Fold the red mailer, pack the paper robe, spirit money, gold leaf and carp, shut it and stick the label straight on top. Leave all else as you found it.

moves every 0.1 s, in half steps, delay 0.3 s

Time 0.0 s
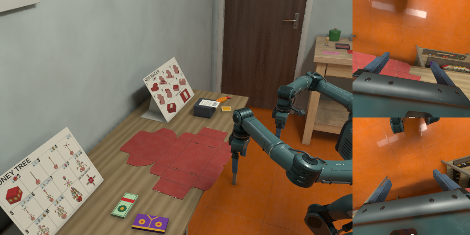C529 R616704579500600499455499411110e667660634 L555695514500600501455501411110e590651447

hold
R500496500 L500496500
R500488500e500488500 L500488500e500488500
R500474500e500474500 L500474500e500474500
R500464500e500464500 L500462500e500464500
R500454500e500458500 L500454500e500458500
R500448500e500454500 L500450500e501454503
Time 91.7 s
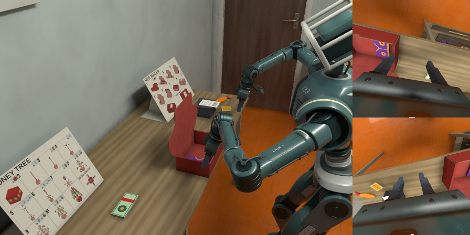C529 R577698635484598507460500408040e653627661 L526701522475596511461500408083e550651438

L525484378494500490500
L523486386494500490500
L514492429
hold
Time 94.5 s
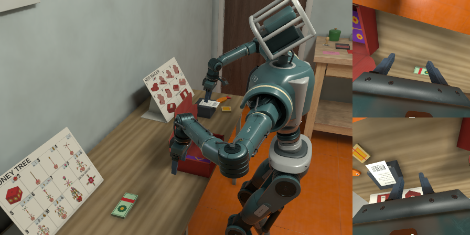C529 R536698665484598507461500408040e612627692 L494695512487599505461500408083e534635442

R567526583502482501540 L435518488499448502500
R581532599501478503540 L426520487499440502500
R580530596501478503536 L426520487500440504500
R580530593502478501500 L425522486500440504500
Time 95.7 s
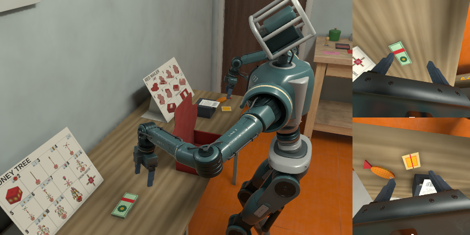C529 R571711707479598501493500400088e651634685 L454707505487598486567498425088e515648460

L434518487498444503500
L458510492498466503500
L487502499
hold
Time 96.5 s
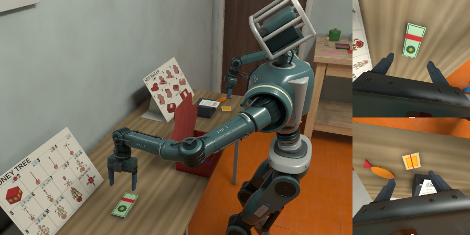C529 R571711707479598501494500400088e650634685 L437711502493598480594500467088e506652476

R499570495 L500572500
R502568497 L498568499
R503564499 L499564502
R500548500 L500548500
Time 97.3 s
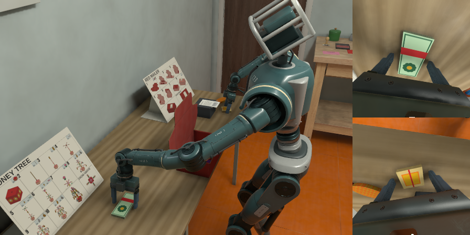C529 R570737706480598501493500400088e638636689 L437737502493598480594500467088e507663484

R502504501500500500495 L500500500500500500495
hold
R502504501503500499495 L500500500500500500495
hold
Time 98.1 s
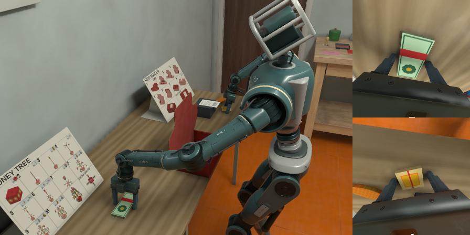C529 R570737705479598501494499400076e638636689 L437738502493598480594500467075e507663484

R501504505500500500495 L499500502499502502495
hold
R501504505503502499495 L500500500500500500495
hold
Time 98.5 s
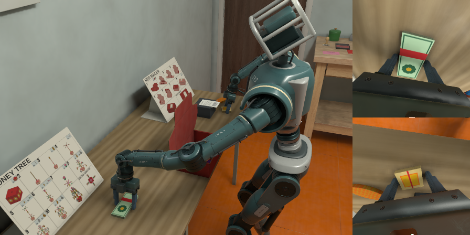C529 R570737705479598500494499400066e638636689 L437738502493598480594500466065e507663484

R501504503502500501495 L500500500500500500495
hold
R500504504503500499495
hold
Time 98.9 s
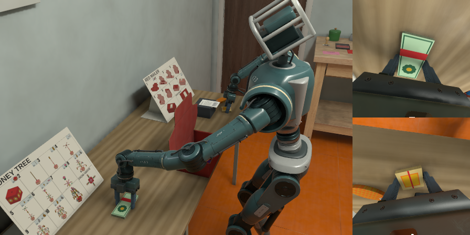C529 R570737705479598501493499400059e638636689 L437738502493598480594500466060e507663484

hold
hold
R501480503 L499466502e496478486
R501452503 L499428502
R500420500 L502396501
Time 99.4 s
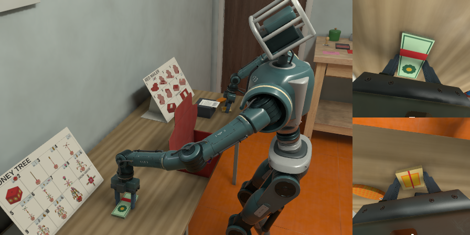C529 R570737705479598501493500400059e638636689 L437738502493598480594500466059e507663483

R500402500 L513384501501502498500
R498396499 L544398505501514498500
R498402499 L578426509500526500500
R500438500498500499500 L607458512500534500500
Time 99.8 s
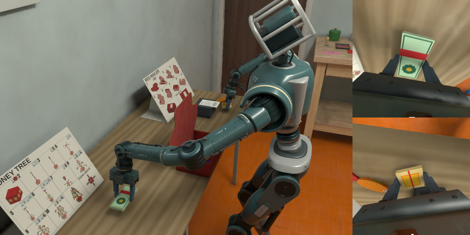C529 R571724706479598502493501400059e647634686 L437720502492598480594500466059e507654476

R500478500 L624482515499538497500e553472422
L630494516500540496500
L631494519500542496500
L627494528501544498500
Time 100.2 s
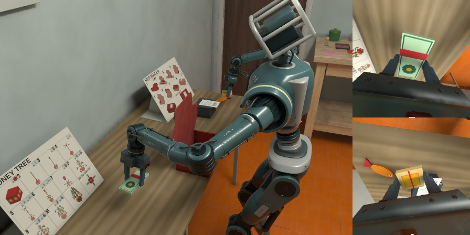C529 R571708706479598502493500400059e651633684 L456706504487598482585501447059e517648458

L620498545501546498500
L604502572499546497500
L587504597499546497500
L568506614501546498500
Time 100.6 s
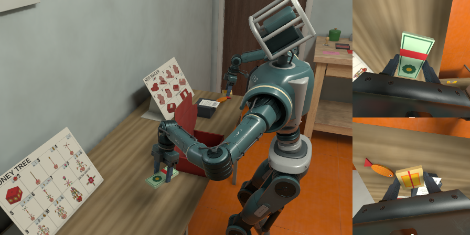C529 R571707706479598502493500400059e651633684 L483704509483598487563501422059e526644448

L554508622501544498500e436552590
L547506625500542500500e434548608
L545506624500542500500e444546615
L545506624500542500500e455542620
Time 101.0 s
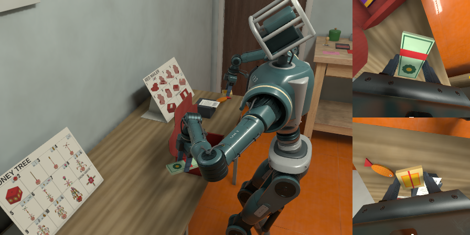C529 R571708706480598502493500400059e651633684 L501705530480598493532500405059e515653462

L547508625500544500500e465534623
L548508623501542498500e475524625
L546506622503542499500e486518622
L546504622502542501500e495510620
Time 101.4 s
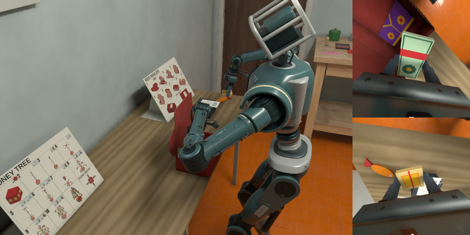C529 R571708706480598502493500400059e651633684 L511707558479598499500499400059e505663489

L545506617500540500500e504504616
L530504576500526500500
L510500527503510499500
L499500502
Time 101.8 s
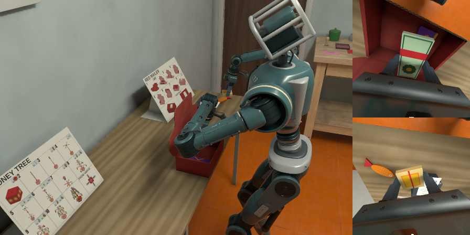C529 R571708706480598502493500400059e651633684 L522708585480598506468499405059e504665517

hold
L500504500
L500528500
L500558500
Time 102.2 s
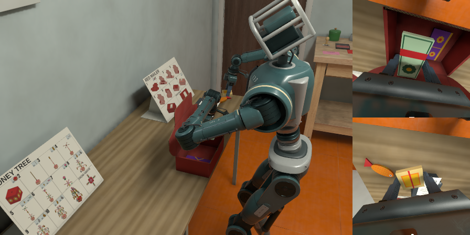C529 R571708706479598502493500400059e651633684 L524709592481598508461500408059e504665519

L498574499
L501578498
L501578498
L500574500e515522495
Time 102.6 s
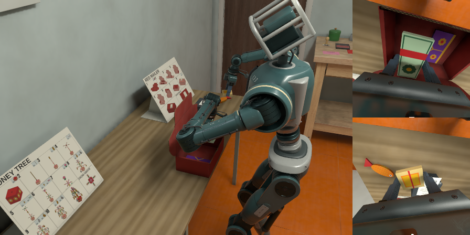C529 R571708706479598502493500400059e651633684 L524717592481598508461500408059e506670518

L500554500e508514498
L501530498
L500512500
hold
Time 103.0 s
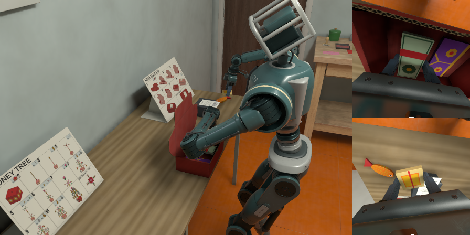C529 R571708706479598502493500400059e651633684 L524734591481598508461500408059e509675517

L500500500
hold
R499500495 L500500500500500500513
R481500457500504500500
R462500410500508500500
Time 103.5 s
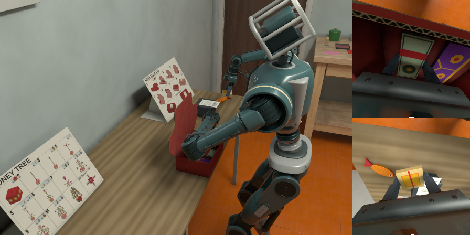C529 R571708706479598502493500400059e651633684 L524737592481598508461500408059e510676516

R452500388500508500500
R451500383499508502500 L500498500
R452500384499510502500 L500470500
R454502385497510501500e423498524 L500434500
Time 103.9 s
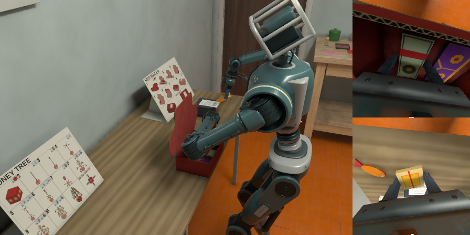C529 R564708689480598503489501401059e647633686 L524737591481598508461500408072e510676516

R453502387497510501500e405496523 L498402499
R451500386500510500500e388496517 L498382496
R454500385500510500500 L486396464498500499500
R454500385497510501500 L470426424
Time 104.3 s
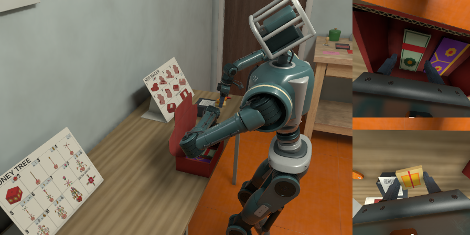C529 R553708664480598504481500402059e630633691 L524723592481598509461500408072e507671517

R452500384497510501500 L460454395498498496500
R452500384500510500500e358510465 L454472380e499464367
R453502387500510500500e360510450 L453482375498500496500e513458355
R454502385497510501500e372514438 L452482372498500496500
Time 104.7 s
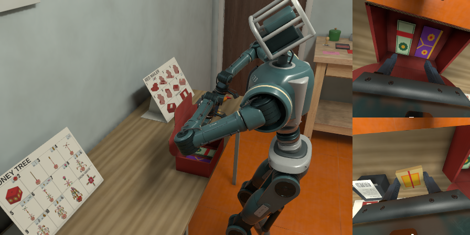C529 R543708639480598506474500403059e601635690 L519705577482598508461500408072e502663503

R454500385497510501500e381518426 L453480375
R454500385500508500500e388518414 L453480375498500496500
R454500385500508500500e401518407 L453482375
R455500390499508502500e419516408 L452480377497500498500
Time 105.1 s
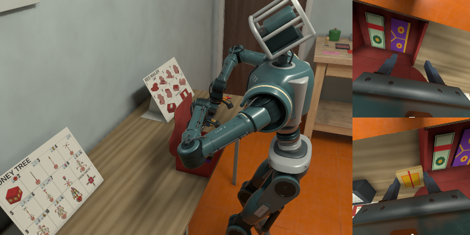C529 R532709613481598507467500406059e572638677 L508701550484598507461500408072e509652471

R472500430499506502500e451508437 L452480377
R491500476e486504480 L454482380499498497500
Re500500500 L473488424
L490494473498500499500
